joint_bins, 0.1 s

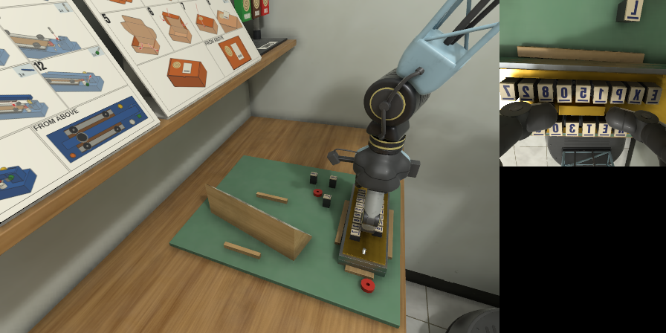R joints -30 47 -27 112 -144 -29 -111, 655 84 62, 0 -4 -100, -1 -100 4, 48, tips 0 -38 159, 30 101 174, 0 33 161, -30 97 175. Torso joints 626. Camera 696 589 511, 37 -74 -56, -91 -40 -8

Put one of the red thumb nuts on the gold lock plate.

127 126 126 128 127 126 129 79 128 129 127 128 129 127 128 128 127 128 136 124 128
